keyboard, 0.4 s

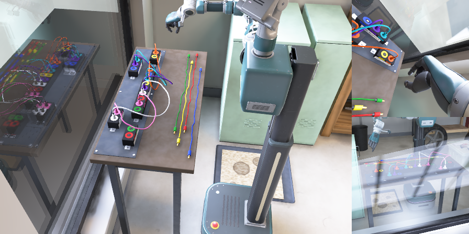R -8 923 1691, 10 93 34, -94 -2 34, 9, tips 15 30 125, 15 64 125, 7 44 74, -10 40 66, -22 39 59. Base. Camera 1120, 0 69 73, 100 0 0

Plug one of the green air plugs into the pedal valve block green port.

> d76 f47 w22 i20 q8 l4
